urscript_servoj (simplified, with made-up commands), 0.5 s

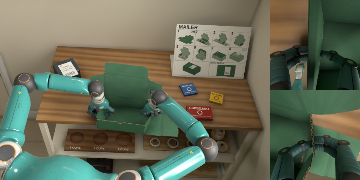R joints 109 80 -69 106 -94 70 -62, 598 -222 33, 33 17 -93, 44 -90 -1, 0, tips 0 -10 129, 12 5 130, -12 6 130. L joints 130 47 -88 98 -87 77 -3, 536 13 15, 15 -5 -99, 12 -99 6, 24, tips 0 21 129, 12 -20 129, -12 -20 129. Torso joints 299. Base. Camera -344 -314 1234, 66 12 -74, 23 -97 4
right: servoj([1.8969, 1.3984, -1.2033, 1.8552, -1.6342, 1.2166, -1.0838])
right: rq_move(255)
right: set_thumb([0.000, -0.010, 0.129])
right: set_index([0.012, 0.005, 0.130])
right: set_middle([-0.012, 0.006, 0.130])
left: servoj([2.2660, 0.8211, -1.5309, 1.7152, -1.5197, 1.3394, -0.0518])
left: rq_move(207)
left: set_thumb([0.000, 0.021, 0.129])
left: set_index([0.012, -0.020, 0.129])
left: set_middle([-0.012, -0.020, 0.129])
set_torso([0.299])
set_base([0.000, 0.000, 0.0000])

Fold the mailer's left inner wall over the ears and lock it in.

right: servoj([1.8903, 1.3989, -1.2044, 1.8434, -1.6311, 1.2134, -1.0796])
right: set_thumb([0.000, 0.005, 0.120])
right: set_index([0.012, -0.008, 0.121])
right: set_middle([-0.012, -0.007, 0.123])
left: servoj([2.2740, 0.8245, -1.5243, 1.7145, -1.5104, 1.3486, -0.0549])
left: rq_move(241)
left: set_thumb([0.000, 0.010, 0.124])
left: set_index([0.012, -0.012, 0.127])
left: set_middle([-0.012, -0.013, 0.127])
set_base([0.000, 0.000, -0.0001])
